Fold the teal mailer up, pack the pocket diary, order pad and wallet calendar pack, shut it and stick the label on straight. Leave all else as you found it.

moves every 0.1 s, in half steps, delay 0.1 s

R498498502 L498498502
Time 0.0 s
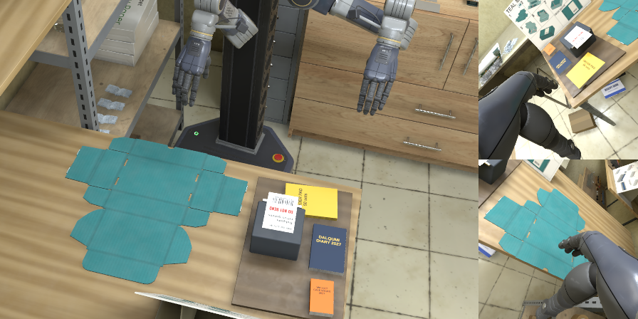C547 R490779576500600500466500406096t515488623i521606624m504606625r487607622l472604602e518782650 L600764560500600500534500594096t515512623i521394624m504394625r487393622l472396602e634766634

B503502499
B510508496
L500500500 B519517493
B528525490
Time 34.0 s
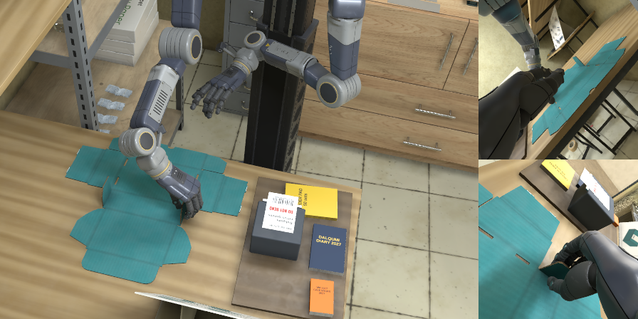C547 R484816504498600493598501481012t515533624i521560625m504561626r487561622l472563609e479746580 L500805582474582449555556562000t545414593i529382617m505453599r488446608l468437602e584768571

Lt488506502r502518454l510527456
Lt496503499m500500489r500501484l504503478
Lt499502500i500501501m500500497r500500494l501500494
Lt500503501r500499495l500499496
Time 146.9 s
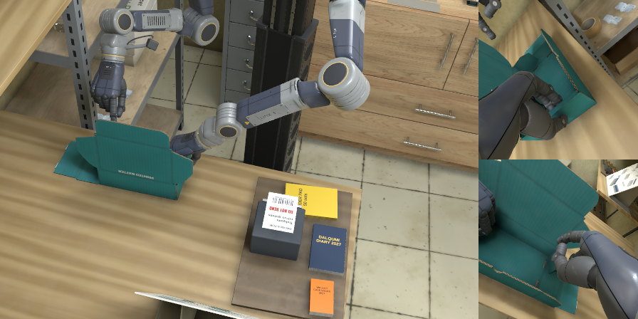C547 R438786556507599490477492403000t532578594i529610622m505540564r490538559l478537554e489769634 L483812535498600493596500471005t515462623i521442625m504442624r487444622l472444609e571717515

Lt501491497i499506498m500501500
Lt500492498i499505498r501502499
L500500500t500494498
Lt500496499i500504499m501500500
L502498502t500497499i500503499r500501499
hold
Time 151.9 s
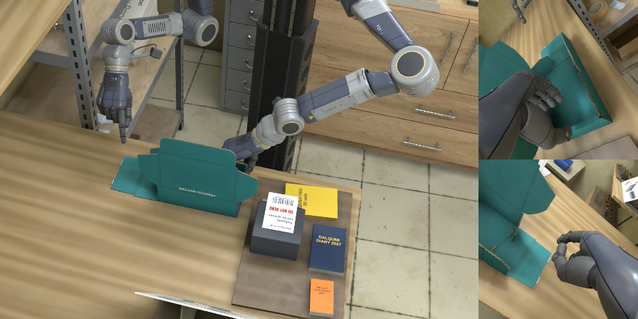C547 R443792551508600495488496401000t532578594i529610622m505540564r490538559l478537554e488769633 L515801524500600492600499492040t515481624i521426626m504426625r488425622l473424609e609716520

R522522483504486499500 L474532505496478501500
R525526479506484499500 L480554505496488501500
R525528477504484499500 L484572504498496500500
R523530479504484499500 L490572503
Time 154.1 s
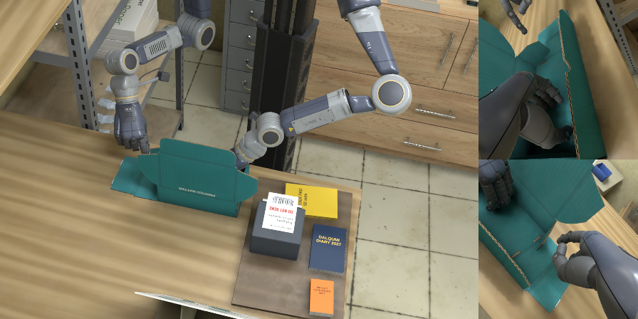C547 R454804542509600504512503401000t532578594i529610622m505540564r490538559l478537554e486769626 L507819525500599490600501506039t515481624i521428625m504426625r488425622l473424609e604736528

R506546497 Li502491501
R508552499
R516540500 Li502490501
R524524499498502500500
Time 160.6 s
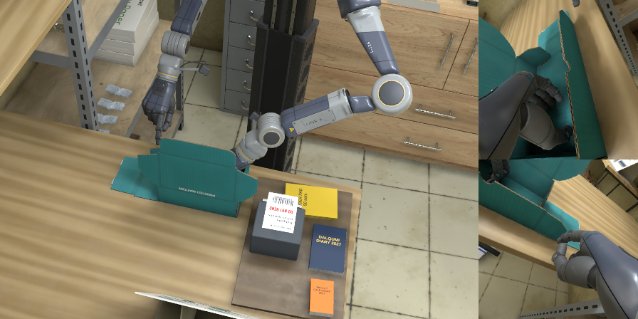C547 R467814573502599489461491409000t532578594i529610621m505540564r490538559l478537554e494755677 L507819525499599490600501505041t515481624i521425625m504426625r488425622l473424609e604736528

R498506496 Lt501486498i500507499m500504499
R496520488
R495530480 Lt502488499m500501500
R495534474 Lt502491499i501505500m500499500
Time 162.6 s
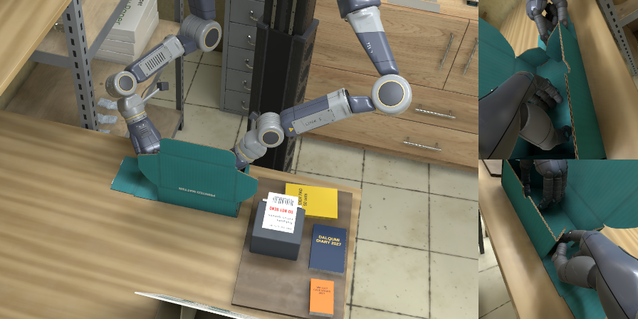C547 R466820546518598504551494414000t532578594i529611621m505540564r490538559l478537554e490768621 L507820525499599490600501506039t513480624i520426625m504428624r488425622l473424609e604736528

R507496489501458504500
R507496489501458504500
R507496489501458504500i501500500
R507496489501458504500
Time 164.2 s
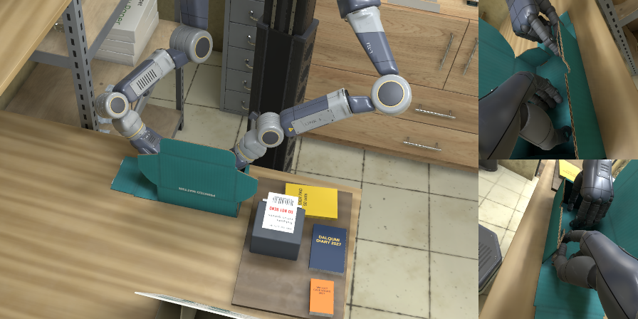C547 R468818542508599513590498456000t532578594i529610621m505540564r490538559l478537554e484763603 L507820525500599490600501505039t513481624i520426625m504427625r488425622l473424609e604736528

hold
hold
hold
Ri500499500
hold
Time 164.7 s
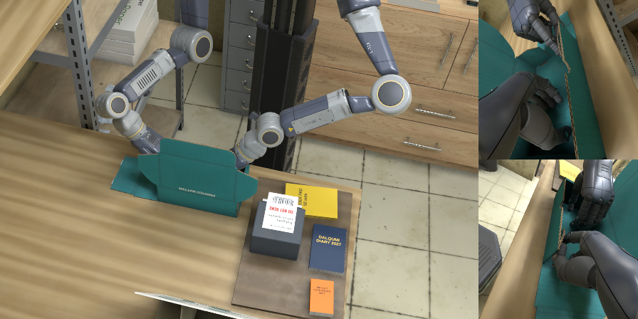C547 R469818542508599513590498456000t532578594i529609622m505540564r490538559l478537554e484763603 L507820525500599490600501505039t513481624i520426625m504427625r488425622l473424609e604736528

hold
Rt501500501i501501499
Ri500501499
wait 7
R498500500500502500500
R492500501498512500500t500500499
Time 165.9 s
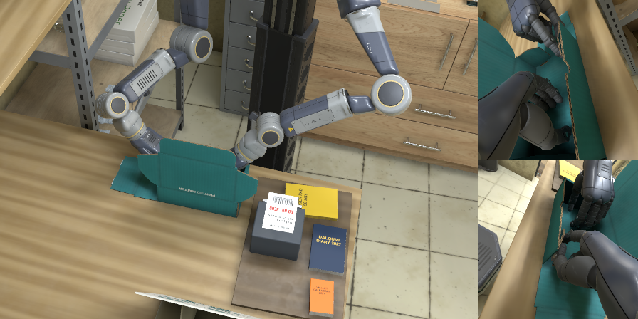C547 R469818542508599513589498455000t533578595i528610621m505540564r490538559l478537554e484763603 L507820525500599490600501505039t513481624i520426625m504427625r488425622l473424609e604736528

R486502502494524499500
R478506503489540495500
R469508508485554494500e523518551
R462506519489558495500t500500501
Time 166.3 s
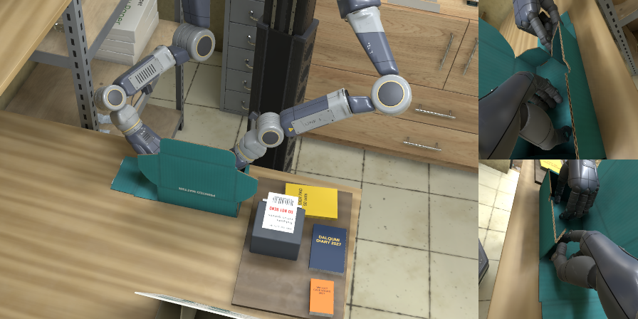C547 R464819543513599502572492432000t533578594i528610621m505540564r490538559l478537554e487766611 L507820525500599490600501505039t513481624i520426625m504427625r488425622l473424609e604736528

R461502527498556498500
R463492529504556501500
R469480526506558503500
R484462520508556503500
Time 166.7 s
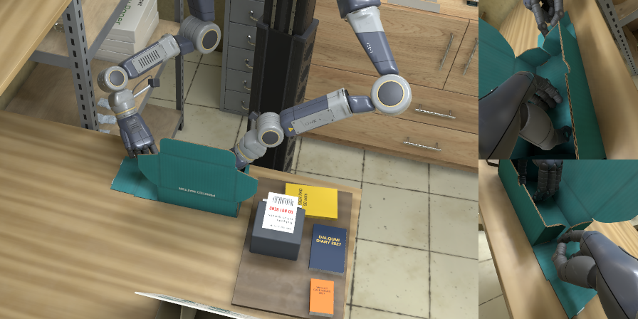C547 R456817549513599498536493407000t533578595i528610621m505540564r490538559l478537554e490769627 L507820525500599490600501505039t513481624i520426625m504427625r488425622l473424609e604736528

R500448514506552503500
R507454509504540503500
R507468505502526502500
R502484500502512500500
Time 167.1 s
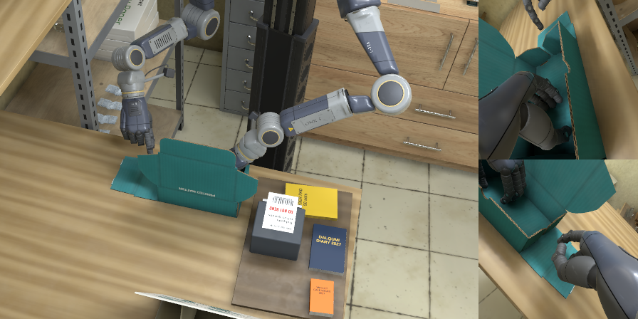C547 R457807551510599498506497400000t533578595i528610621m505540564r490538559l478537554e489769641 L507820525499599490600501505039t513480624i520426625m504427625r488425622l473424609e604736528

R500498498502504500500
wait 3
R500500500
Rt500498502
Rt498484516i496499501m500501502
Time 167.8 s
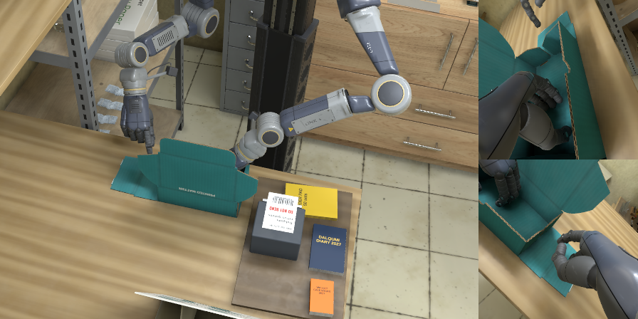C547 R457807551510600498504498400000t533578595i528610621m505540564r490538559l478537554e489769641 L507820525500599490600501505039t513480624i520426625m504427625r488425622l473424609e604736528

Rt494457529i492497502m500502505r500500502l501500501
Rt487432528i491496502m501503508r500501503l501501503
Rt487432515i492496502m501502507r500502506
Rt488449501i494498501m501502505l500502504
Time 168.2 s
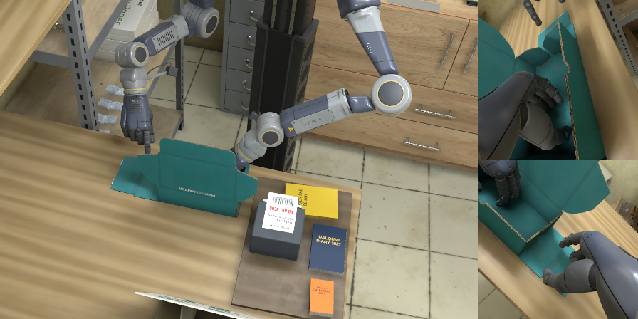C547 R457807551510600498504498400043t522516627i519607623m506542571r490538562l479538557e489769641 L507820525500599490600501505039t513480624i520426625m504427625r488425622l473424609e604736528

Rt493472496m500501503l500501503
Rl501500501
Rr500501501l501500501
R496502497500506500500t499511501i500492502
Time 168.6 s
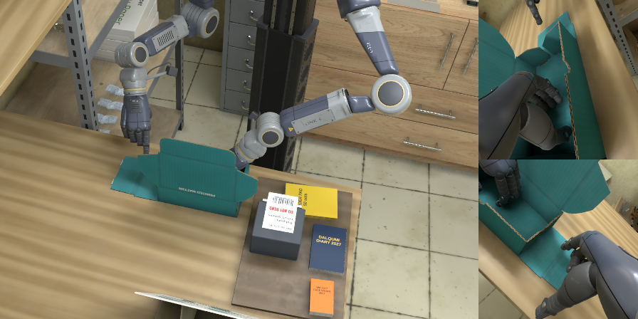C547 R457807551510600498505498400071t516489623i515606624m506543574r490540565l479539559e489769641 L507820525500599490600501505039t513480624i520426625m504427625r488425622l473424609e604736528

R491502495502516500500t499511501i499488502
R485502492506534499500t500513500i500488501
R478504487510556497500t500509496i500488495
R472504484510572497500t500511489i500490490
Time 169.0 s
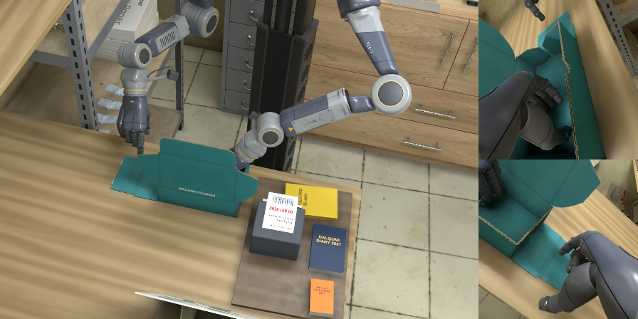C547 R453807550511599500478502402048t515504624i515590625m506543574r490540566l479539560e489769642 L507820525500599490600501505039t513480624i520426625m504427625r488425622l473424609e604736528

R467504480510578499500t501512483i501488483
R467504480512580498500i501493488
R467504480514580496500i500497493
R471512482512570498500t499502499i499499500
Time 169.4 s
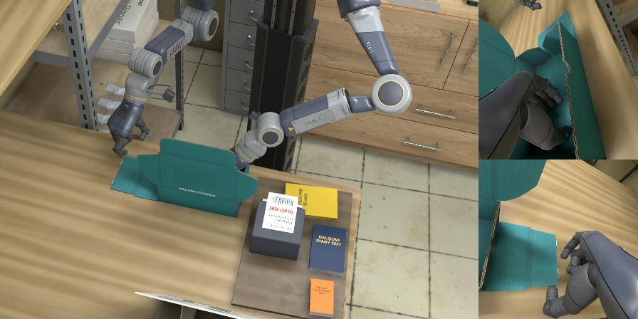C547 R446808546513599501427511433031t516515607i516579609m506543574r490540566l479539560e490769633 L507820525499599490600501505039t513480624i520426625m504427625r488425622l473424609e604736528

R478526487508552501500t500507499i501494499m500500498r500500498l500500498
R487542494506530501500t499502500i500498500m500501500r499500500l500500499
R494558499504514499500t500505499i501495498m500500498r500500498l500500498
R498558500t500497500i500503499m500500501r500500501l500500501
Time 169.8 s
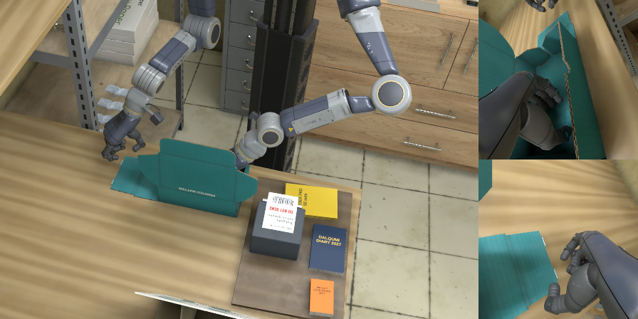C547 R443817544514599503412514455025t516519607i516575609m506544573r490540565l479539558e491769627 L507820525500599490600501505039t513480624i520426625m504427625r488425622l473424609e604736528

R500542500i500502499
R502530500r500500502
R500524500
R500518500
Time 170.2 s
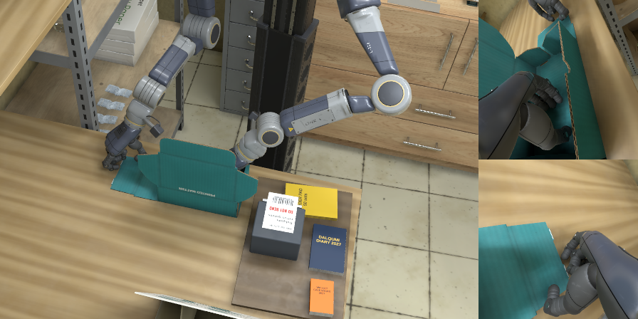C547 R443824544514599502412513455028t516517607i516576607m506543574r490540566l478539560e491769627 L507820525500599490600501505039t513480624i520426625m504427625r488425622l473424609e604736528

hold
Ri500502502
hold
Ri500503502
Ri499503503
R508510499
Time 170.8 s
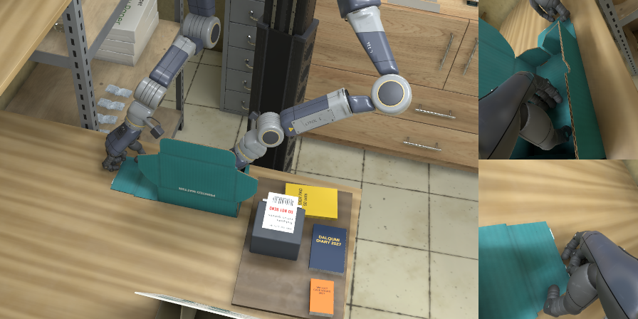C547 R443824544513599502411512455028t516517607i516576606m506543574r490540566l478539560e491769628 L507820525499599490600501506039t513480624i520426625m504427625r488425622l473424609e604736528

R512510496i499504503
R514512496
R512514496
hold
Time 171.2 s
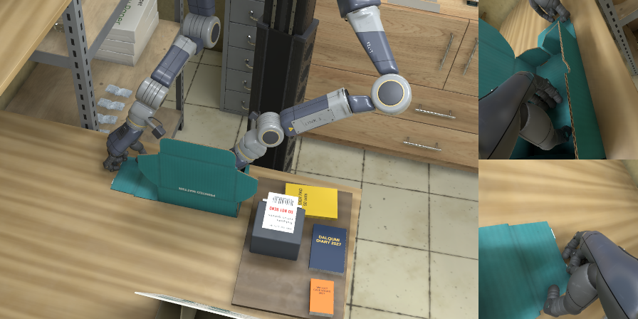C547 R444824544512599501411512456029t516517607i516579606m506543574r490540566l478539560e491769628 L507820525499599489600501506039t513480624i520426625m504427625r488425622l473424609e604736528

hold
Ri500501504
R508510497501498494500
R510504497501498490500i500500504
R508500497500498486500
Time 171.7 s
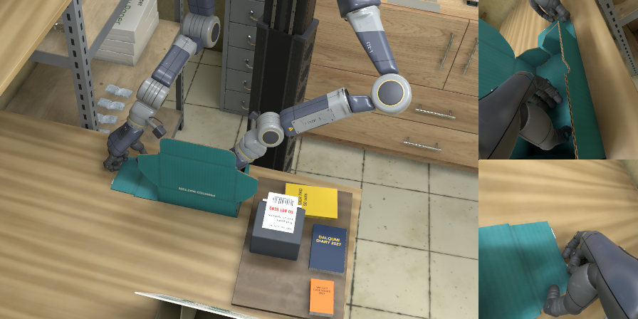C547 R445824544514599500411512456030t516517607i516580608m506543574r490540566l478539560e490769628 L507820525499599489600501506039t513480624i520426625m504427625r488425622l473424609e604736528

R507496495500498484500i500498502
R507492495500498484500i500497501
R507488495498496482500e508498485
R507484495496496482500i501494499
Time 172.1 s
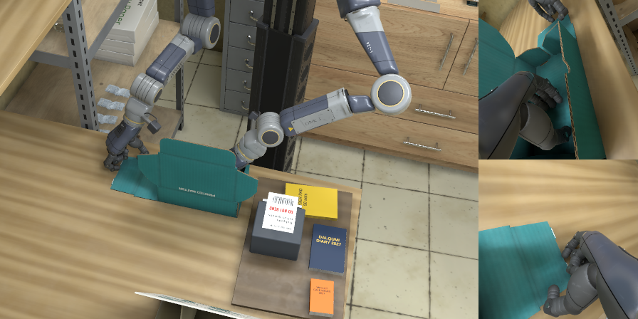C547 R445822544524597500413521456031t516517607i515582610m506543574r490540566l478539560e491769626 L507820525500599490600501506039t513481624i520426624m504427625r488425622l473424609e604736528

R507480495493496481500i501493498
R509478495493496481500i502492498
R513476494494496483500i502491497
R517474494494494487500i502491497
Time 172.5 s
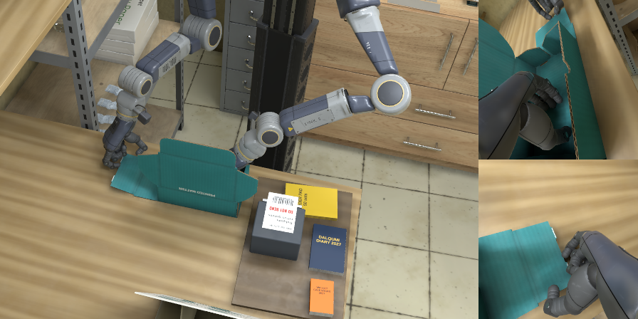C547 R446818544536593496417530454031t516517607i515581609m506544574r490540566l478539560e491769624 L507820525500599490600501506039t513481624i520427624m504427625r488425622l473424609e604736528

R521472493494492489500i502491497
R523468493494492489500
R524468495495492491500i501492499
R528466496493490495500
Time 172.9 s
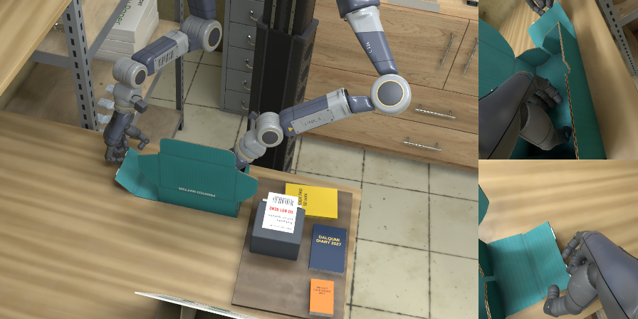C547 R449811543543590493421534449028t516517607i517576606m506544574r490540566l478539560e491769624 L507820525500599490600501506039t513481624i520427624m504427625r488425622l473424609e604736528

R537462493494488501500i500497500
R541460493493488505500
R541460493493490507500i500501501
R545468490493490511500i500502501
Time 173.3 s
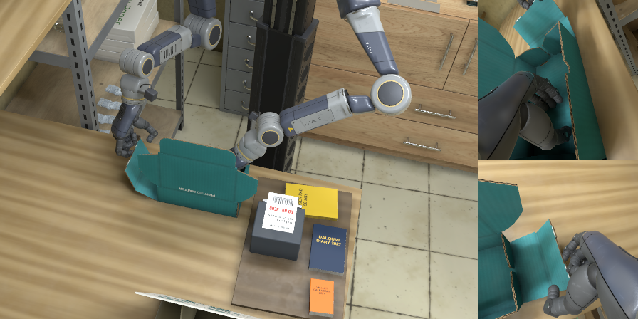C547 R456802542542590491424530442026t516517607i517573606m506544574r490540566l478539560e491769629 L507820525500599490600501506039t513481624i520426624m504427625r488425622l473424609e604736528

R553476489492488519500i500502501
R559484488491488523500i500502501
R557488487493490523500i500502501
R557494487493490523500
